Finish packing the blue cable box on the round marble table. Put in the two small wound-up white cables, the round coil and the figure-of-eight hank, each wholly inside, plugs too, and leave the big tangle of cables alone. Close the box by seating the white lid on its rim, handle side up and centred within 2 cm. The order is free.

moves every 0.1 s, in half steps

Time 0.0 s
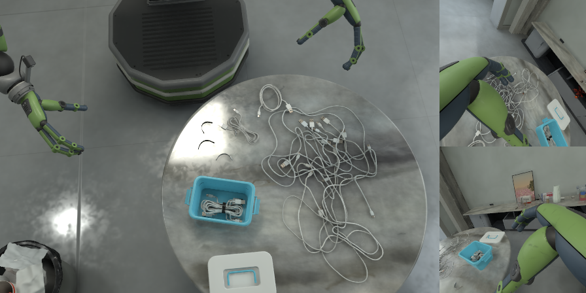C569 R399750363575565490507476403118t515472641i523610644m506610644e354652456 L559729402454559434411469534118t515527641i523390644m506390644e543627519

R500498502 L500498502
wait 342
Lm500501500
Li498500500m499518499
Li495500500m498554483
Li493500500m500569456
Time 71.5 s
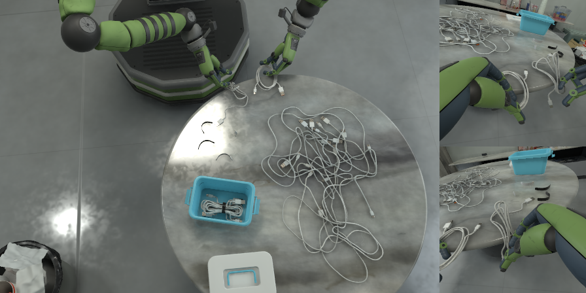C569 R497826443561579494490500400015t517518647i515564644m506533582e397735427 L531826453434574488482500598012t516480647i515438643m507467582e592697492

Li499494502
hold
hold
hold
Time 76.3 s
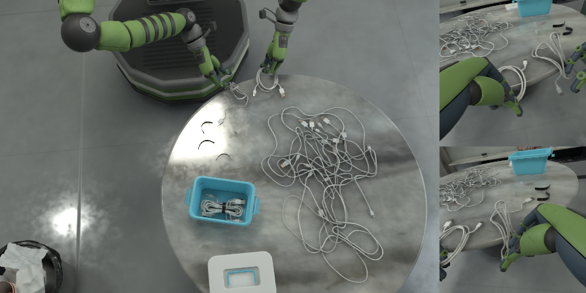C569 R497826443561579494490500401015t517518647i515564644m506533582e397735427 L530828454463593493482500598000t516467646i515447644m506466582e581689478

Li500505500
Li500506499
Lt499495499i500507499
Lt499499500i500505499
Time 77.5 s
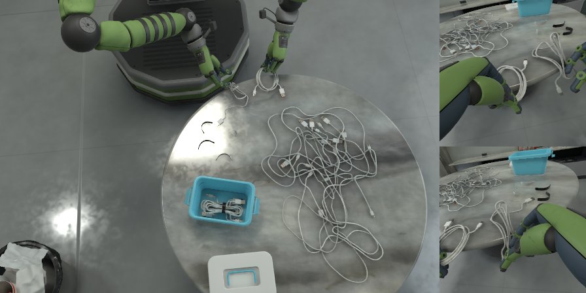C569 R497826443561579494490500400015t517518647i515564644m506533581e397735427 L530828454463593493482500598000t516462646i515452644m506465579e581689478

hold
Lm501500496
Ri500502501
hold
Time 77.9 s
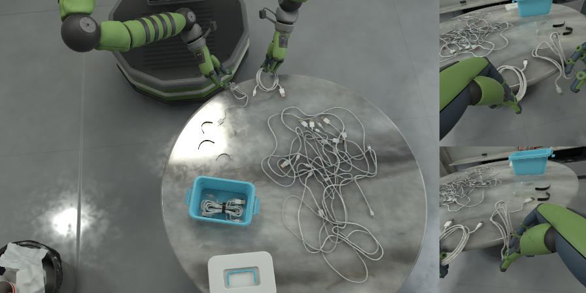C569 R497826443561579494490500400015t517518647i515565644m506533581e397735427 L530828454463593493482500598000t516461646i515452644m507465578e581689478

Lm500500496
Ri500501500
hold
Ri501501500 Lm500500496
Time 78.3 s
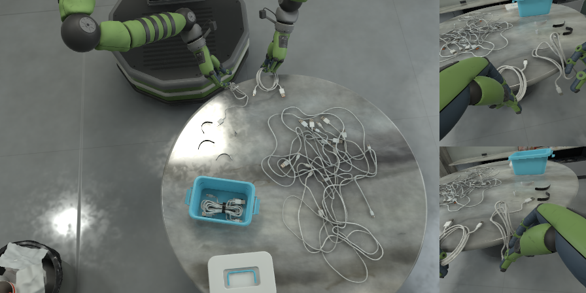C569 R497826443561579494490500400015t517518647i515564644m506533581e397735427 L530828454463593493482500598000t516461646i515452644m507465578e581689478

Ri501502500
hold
Ri500502500
hold
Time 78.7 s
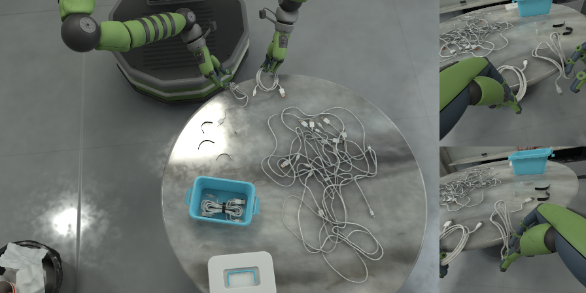C569 R497827443561579494490500401015t517518647i516564644m506533582e397735427 L530828454463593493482500598000t516461646i515452644m506465577e581689478

hold
hold
hold
hold
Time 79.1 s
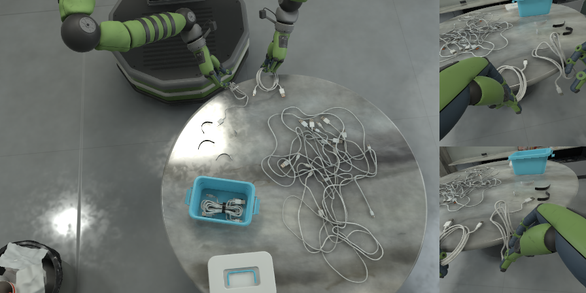C569 R497827443561579494490500401015t517518647i516564644m506533582e397735427 L530828454463593493482500598000t516461646i515452644m506465577e581689478

Ri499502500
hold
hold
hold
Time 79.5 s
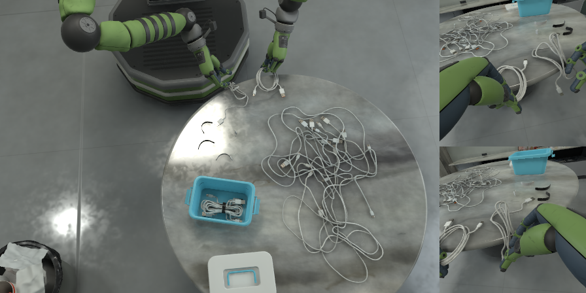C569 R497826443561579494490500400015t517518647i515564643m506533582e397735427 L530828454463593493482500598000t516461646i515452644m506465577e581689478

hold
Ri500502501
hold
hold
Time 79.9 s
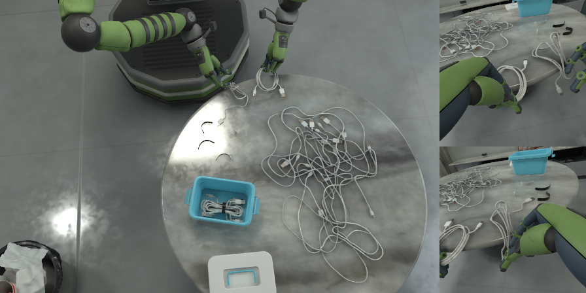C569 R497826443561579494490500400015t517518647i515564644m506533581e397735427 L530828454463593493482500598000t516461646i515452644m506465577e581689478

hold
hold
hold
hold
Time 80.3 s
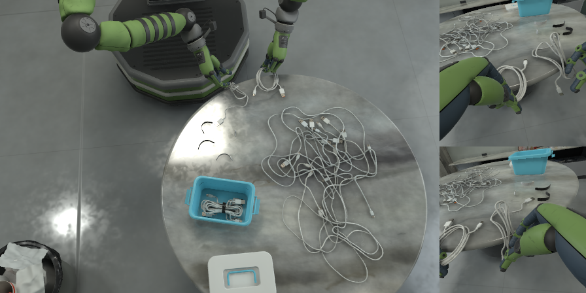C569 R497826443561579494490500400015t517518647i515564644m506533582e397735427 L530828454463593493482500598000t516461646i515452644m506465577e581689478

hold
hold
hold
hold
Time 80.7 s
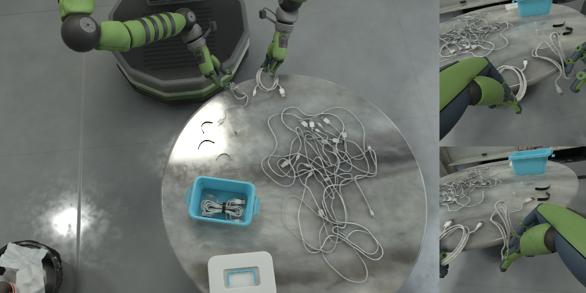C569 R497826443561579494490500400015t517518647i515564644m506533581e397735427 L530828454463593493482500598000t516461646i515452644m506465577e581689478

hold
hold
hold
hold
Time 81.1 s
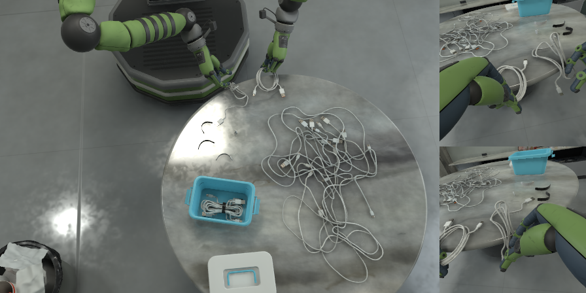C569 R497826443561579494490500400015t517518647i515564644m506533582e397735427 L530828454463593493482500598000t516461646i515452644m506465577e581689478

hold
hold
hold
hold
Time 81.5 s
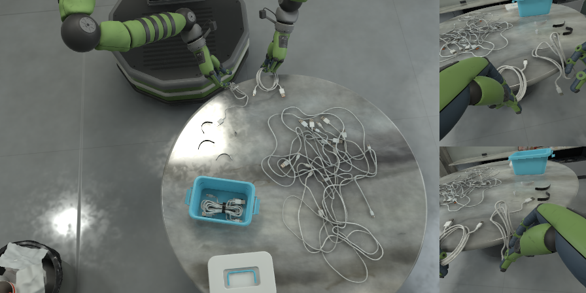C569 R497826443561579494490500400015t517518647i515564644m506533582e397735427 L530828454463593493482500598000t516461646i515452644m506465577e581689478

hold
hold
hold
hold
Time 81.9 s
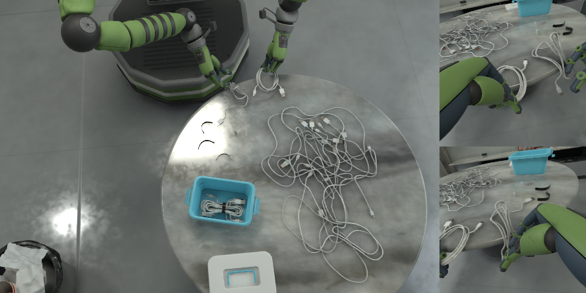C569 R497826443561579494490500400015t517518647i515564644m506533582e397735427 L530828454463593493482500598000t516461646i515452644m506465577e581689478

Ri500502500
L498492500
L498474500
L498456500
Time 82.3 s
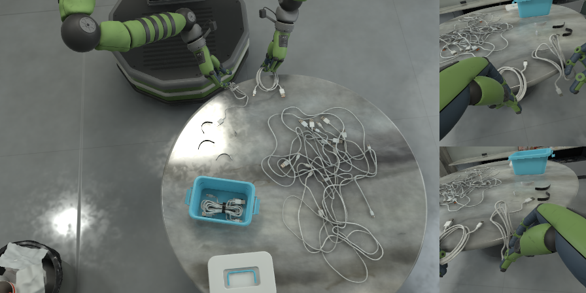C569 R497827443561579494490500400015t517518647i515564643m506533582e397735427 L530826454463593493482500598000t516461646i515452644m506465577e581688479

L500438500
L500426496500498502500
L502412486498498504500
L504400478498496508500
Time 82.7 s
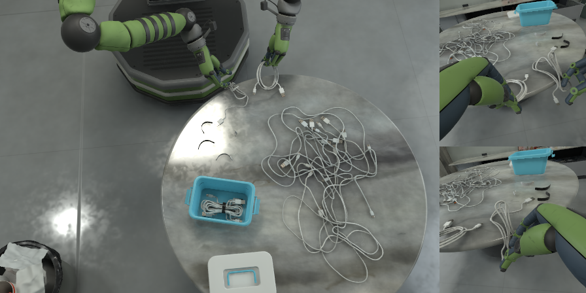C569 R497827443561579494490500400015t517518647i515564643m506533582e397735427 L530814452462592492481500598000t516461646i515452644m506465577e579677483

Ri500502501 L506390470498496510500
L506384466498496512500
L505382462496494514500
L505382460496494514500
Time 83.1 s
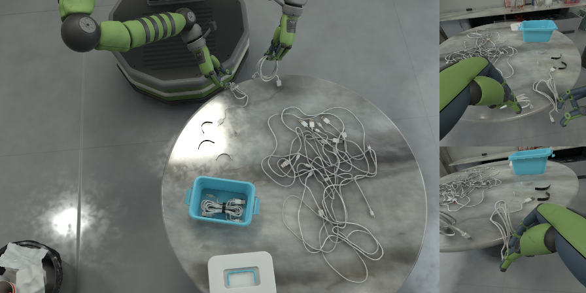C569 R497827443561579494490500400015t517518647i515564644m506533582e397735427 L531796447456589490478500598000t516461646i515452644m506465577e574660493

L503384456496494514500
L501386448496492514500m500500496
L497394434496490514500
L491404420496488512500
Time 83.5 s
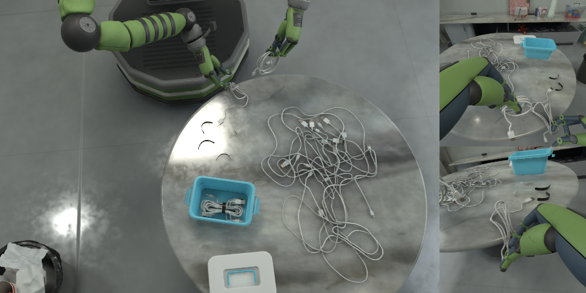C569 R497826443561579494490500400015t517518647i515564644m506533582e397735427 L531779438450586486474500597000t516461646i515452644m506465577e567647504

L483418404496486512500
L476430394494484512500
L470442384494482512500
L466452380494480510500
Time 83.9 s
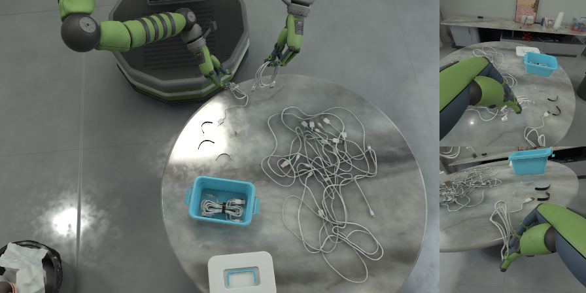C569 R497827443561579494490500400015t517518647i515564644m506533582e397735427 L528768420446582480466500594000t516461646i515452644m506465577e563643504

L464458378494480510500
L464460376494480510500
L464462376494480510500
L462464377496480510500
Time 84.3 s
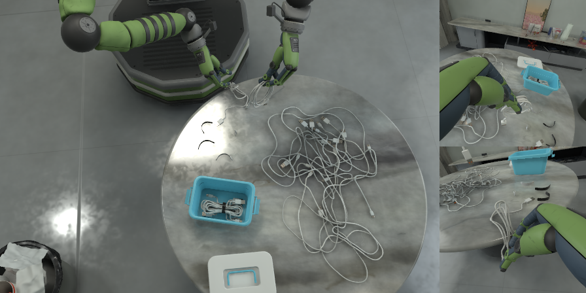C569 R497827443561579494490500400015t517518647i515564644m506533582e397735427 L522762400444578472456500590000t516461646i515452644m506465577e559644495

L460466379496480508500
L456472381496480506500t502468492
Ri500502500 L450478383496478504500
L444484387496478504500
